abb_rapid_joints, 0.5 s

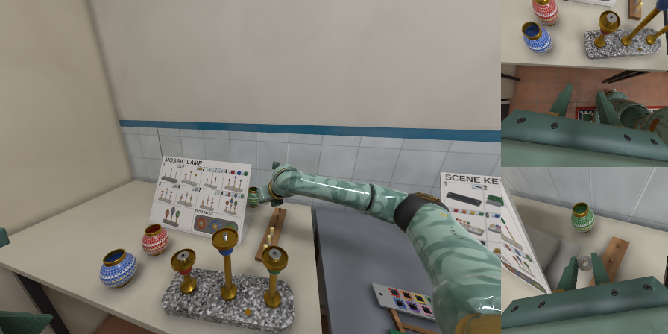R joints 89 71 -71 107 72 -81 -99, 627 -438 137, 67 -23 -70, -31 -95 2, 26. L joints 88 42 -55 123 119 -105 -134, 484 97 180, 23 -45 -86, -89 -46 0, 45. Torso joints 207. Base. Head -36 20. Camera 202 -55 481, 76 -55 -34, -59 -81 0
T_ROB_R: MoveAbsJ [89.0,71.3,-71.4,106.6,72.1,-81.3,-99.4], vmax, fine, tool0;
T_ROB_R: g_MoveTo 25.6;
T_ROB_L: MoveAbsJ [87.7,42.5,-54.6,122.9,118.7,-105.4,-133.7], vmax, fine, tool0;
T_ROB_L: g_MoveTo 45.0;
Set_torso [207.1];
Set_base [0.0,0.0,0.0];
Set_head [-36.0,20.1];

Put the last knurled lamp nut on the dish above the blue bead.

T_ROB_R: MoveAbsJ [92.9,78.7,-66.1,125.2,88.0,-80.8,-112.9], vmax, fine, tool0;
T_ROB_R: g_MoveTo 15.8;
T_ROB_L: MoveAbsJ [87.8,42.5,-54.6,122.9,118.6,-105.4,-133.6], vmax, fine, tool0;
Set_head [-35.9,20.1];
